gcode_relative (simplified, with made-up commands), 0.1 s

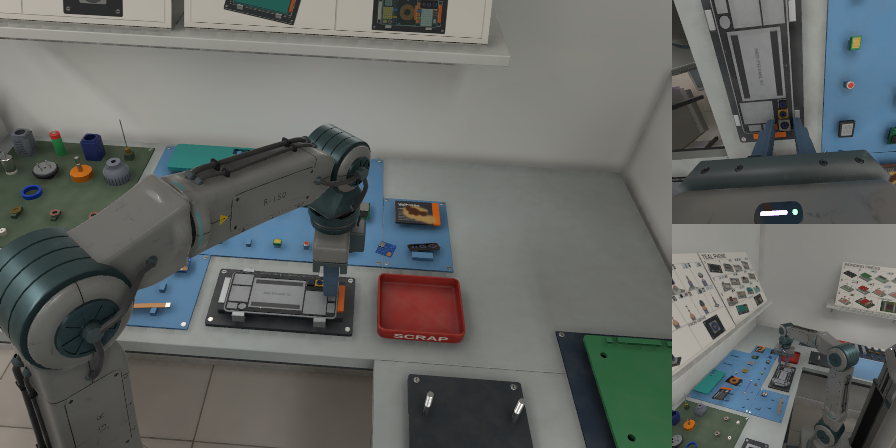R 315 -290 28, -1 0 -100, 99 -17 -1, 25. Base. Camera -253 -221 666, 73 -9 -67, -10 -99 3

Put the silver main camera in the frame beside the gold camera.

G91 G1 X0.0 Y0.0 Z0.0 A0.0 B0.0 C0.0 S30.2
